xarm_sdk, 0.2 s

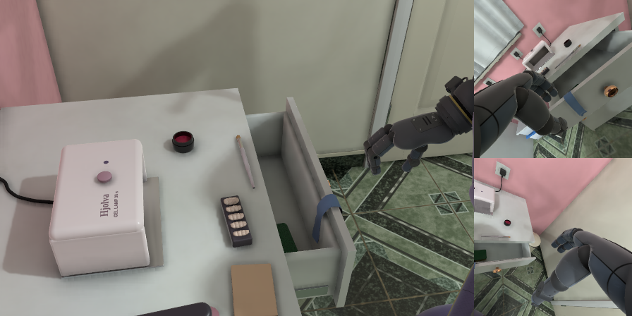R 414 11 1155, 0 0 -100, 100 0 0, 83, tips 17 -11 104, 26 92 107, 7 92 107. L 344 142 836, 13 11 -99, -70 -69 -17, 45, tips 16 -10 105, 26 -70 107, 7 -70 107. Camera 155 838 1423, 45 -61 -65, -81 -59 0
right.set_servo_cartesian([413.8, 11.1, 1154.7, 179.9, 0.0, 90.0])
right.set_gripper_position(850)
right.move_thumb(16.7, -10.8, 104.2)
right.move_index(26.3, 91.8, 106.6)
right.move_middle(7.2, 91.8, 106.6)
left.set_servo_cartesian([343.9, 141.9, 836.1, -170.3, -0.9, -45.4])
left.set_gripper_position(460)
left.move_thumb(16.5, -10.0, 105.4)
left.move_index(26.3, -70.2, 106.7)
left.move_middle(7.2, -70.2, 106.7)

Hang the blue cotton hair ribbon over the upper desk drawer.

finish()
